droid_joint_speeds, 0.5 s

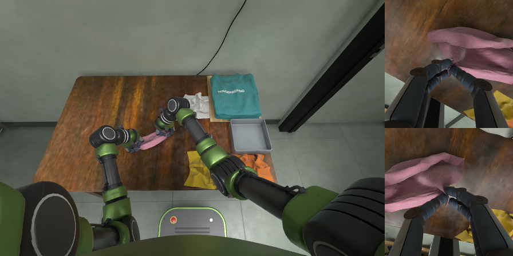R joints -31 25 68 40 -83 97, 530 136 108, 5 5 -100, 36 -93 -3, 0, tips 0 -10 146, 12 4 147, -12 5 147. L joints 20 -7 109 39 -86 108, 453 280 108, 7 2 -100, 58 -81 2, 0, tips 0 9 146, 12 -4 147, -12 -4 148. Torso joints 680. Base. Head 0 60. Camera 100 2 919, 50 0 -87, 0 -100 0

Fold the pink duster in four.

[0.00, -0.12, 0.59, -0.03, -0.10, 0.38, 1.00, 0.000, 0.000, 0.000, 0.000, 0.000, 0.000, 0.000, 0.000, 0.000, 0.00, -0.03, 0.46, -0.02, -0.12, 0.28, 1.00, 0.000, 0.000, 0.000, 0.000, 0.000, 0.000, 0.000, 0.000, 0.000, 0.000, 0.000, 0.000, 0.000, 0.00, 0.00]
